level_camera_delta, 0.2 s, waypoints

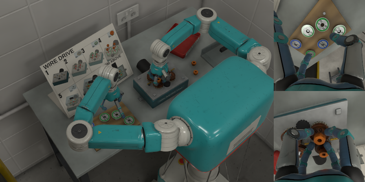R 89 1332 1056, 0 100 0, -93 0 37, 34, tips 0 -24 123, 24 0 123, 0 23 123, -24 0 123. L -129 1311 899, 0 100 0, 81 0 59, 60, tips 0 37 124, 93 0 111, 0 -36 123, -92 0 112. Base. Camera 1453, -1 80 60, 100 1 0

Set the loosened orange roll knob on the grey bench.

R500499500500559500501t500500500i500500500m500501500r499500500 L500500500500500500501i503500497m500500500r496500496
